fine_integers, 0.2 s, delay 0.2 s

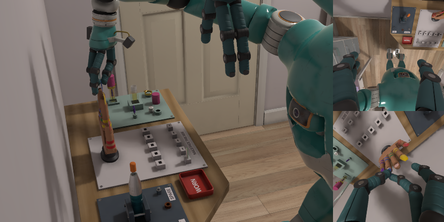R 588 -242 1011, 14 2 -99, 61 79 10, 19, tips 0 -3 142, 12 58 147, -12 8 144. L 417 139 1208, 0 0 -100, 0 -100 0, 126, tips 0 75 145, 12 -74 147, -12 -74 147. Base. Camera 668 794 1484, -20 -85 -49, -97 25 -5
58825,-24184,101120,9850,28509,998,1881,0,-301,14212,1151,5812,14677,-1151,767,14434,41682,13931,120813,31392,7,12,12610,0,7514,14544,1152,-7405,14655,-1152,-7405,14655,0,0,0

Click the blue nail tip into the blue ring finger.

58880,-24101,100892,9849,28511,994,372,0,-101,14116,1151,5857,14659,-1151,87,14261,41699,13934,120803,31391,6,9,12610,0,7514,14544,1152,-7405,14655,-1151,-7405,14655,-4,-5,0
